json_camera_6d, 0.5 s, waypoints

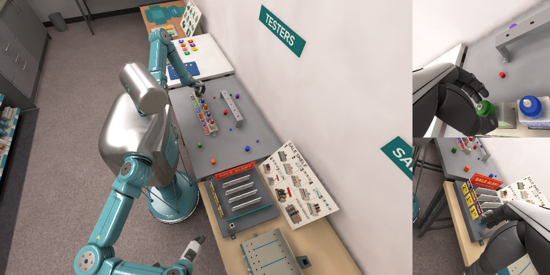R -55 478 797, 2 56 82, 54 -70 47, 96, tips 15 -12 123, 21 106 124, 4 106 125. L -46 -332 1453, 3 56 83, -64 65 -42, 35, tips 15 -22 124, 24 -72 126, 6 -72 125. Base. Camera 1114, -2 -56 -83
{"right": {"position": [-0.055, 0.478, 0.797], "rotation": [-0.845, -0.433, 0.316, 0.535, -0.703, 0.469], "gripper": 0.096, "thumb": [0.015, -0.012, 0.123], "index": [0.021, 0.106, 0.124], "middle": [0.004, 0.106, 0.125]}, "left": {"position": [-0.046, -0.332, 1.453], "rotation": [0.772, 0.512, -0.377, -0.635, 0.648, -0.420], "gripper": 0.035, "thumb": [0.015, -0.022, 0.124], "index": [0.024, -0.072, 0.126], "middle": [0.006, -0.072, 0.125]}, "base": [0.000, 0.000, 0.000]}

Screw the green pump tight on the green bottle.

{"right": {"position": [-0.055, 0.478, 0.797], "rotation": [-0.844, -0.434, 0.316, 0.536, -0.703, 0.467], "gripper": 0.096, "thumb": [0.015, -0.012, 0.123], "index": [0.021, 0.106, 0.124], "middle": [0.004, 0.106, 0.125]}, "left": {"position": [-0.049, -0.332, 1.453], "rotation": [0.967, 0.201, -0.158, -0.255, 0.801, -0.541], "gripper": 0.035, "thumb": [0.015, -0.021, 0.125], "index": [0.024, -0.073, 0.126], "middle": [0.006, -0.072, 0.125]}, "base": [0.000, 0.000, 0.000]}
